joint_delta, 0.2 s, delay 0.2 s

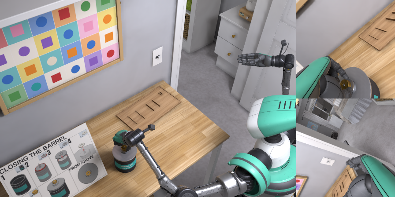R joints 50 51 32 129 -98 92 -63, 449 -292 315, 50 86 -1, 79 -47 -39, 96, tips 15 -12 123, 21 106 124, 4 106 125, -13 107 122, -28 104 102. L joints 96 68 -42 76 80 -89 -6, 584 474 147, 1 -1 -100, -99 16 -1, 9, tips 13 -29 124, 16 -62 124, 7 -45 69, -10 -41 62, -21 -41 56. Torso joints 145. Base. Camera -101 1040 1394, 48 -50 -72, -71 -70 1

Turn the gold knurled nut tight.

R500500498500499499500500 L500499500497499500498491t496485497i505512497m500500499r500500500l500500500 B500500500
